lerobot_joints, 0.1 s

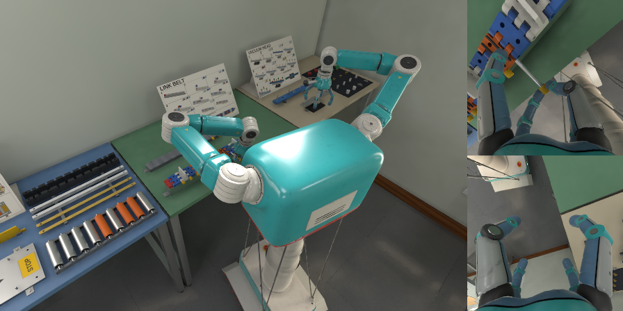R joints 116 92 -99 117 114 -89 99, 374 -362 249, -1 -2 -100, 58 -81 1, 96, tips 0 -55 123, 55 0 123, 0 54 123, -55 0 123. L joints 90 36 -84 125 -104 85 32, 339 76 79, 21 5 -98, 22 -97 0, 7, tips 0 10 123, 75 0 122, 0 -10 123, -76 0 122. Torso joints 443. Base. Camera -410 527 951, 63 -35 -70, -47 -88 2
{"right_j1.pos": 115.5, "right_j2.pos": 91.6, "right_j3.pos": -99.3, "right_j4.pos": 117.1, "right_j5.pos": 114.1, "right_j6.pos": -88.5, "right_j7.pos": 98.6, "right_grip.pos": 76, "right_thumb_x.pos": 0.0, "right_thumb_y.pos": -55.2, "right_thumb_z.pos": 123.2, "right_index_x.pos": 55.2, "right_index_y.pos": 0.0, "right_index_z.pos": 123.3, "right_middle_x.pos": 0.0, "right_middle_y.pos": 54.3, "right_middle_z.pos": 123.3, "right_ring_x.pos": -54.6, "right_ring_y.pos": 0.0, "right_ring_z.pos": 123.5, "left_j1.pos": 90.1, "left_j2.pos": 35.5, "left_j3.pos": -84.4, "left_j4.pos": 125.4, "left_j5.pos": -103.9, "left_j6.pos": 85.2, "left_j7.pos": 32.2, "left_grip.pos": 6, "left_thumb_x.pos": 0.0, "left_thumb_y.pos": 10.1, "left_thumb_z.pos": 122.5, "left_index_x.pos": 75.1, "left_index_y.pos": 0.0, "left_index_z.pos": 121.7, "left_middle_x.pos": 0.0, "left_middle_y.pos": -10.5, "left_middle_z.pos": 122.6, "left_ring_x.pos": -76.0, "left_ring_y.pos": 0.0, "left_ring_z.pos": 121.5, "t1.pos": 443.3, "forward.pos": 0.0, "left.pos": 0.0, "turn_left.pos": 0.0}

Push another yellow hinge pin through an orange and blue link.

{"right_j1.pos": 115.5, "right_j2.pos": 91.7, "right_j3.pos": -99.3, "right_j4.pos": 117.2, "right_j5.pos": 114.1, "right_j6.pos": -88.5, "right_j7.pos": 98.6, "right_grip.pos": 76, "right_thumb_x.pos": 0.0, "right_thumb_y.pos": -54.9, "right_thumb_z.pos": 123.2, "right_index_x.pos": 55.5, "right_index_y.pos": 0.0, "right_index_z.pos": 123.4, "right_middle_x.pos": 0.0, "right_middle_y.pos": 54.2, "right_middle_z.pos": 123.1, "right_ring_x.pos": -54.6, "right_ring_y.pos": 0.0, "right_ring_z.pos": 123.5, "left_j1.pos": 88.5, "left_j2.pos": 34.7, "left_j3.pos": -86.0, "left_j4.pos": 125.2, "left_j5.pos": -106.5, "left_j6.pos": 84.4, "left_j7.pos": 32.9, "left_grip.pos": 0, "left_thumb_x.pos": 0.0, "left_thumb_y.pos": -2.9, "left_thumb_z.pos": 114.7, "left_index_x.pos": 75.5, "left_index_y.pos": 0.0, "left_index_z.pos": 121.8, "left_middle_x.pos": 0.0, "left_middle_y.pos": 8.0, "left_middle_z.pos": 110.7, "left_ring_x.pos": -76.1, "left_ring_y.pos": 0.0, "left_ring_z.pos": 121.5, "t1.pos": 443.3, "forward.pos": 0.0, "left.pos": 0.0, "turn_left.pos": 0.0}
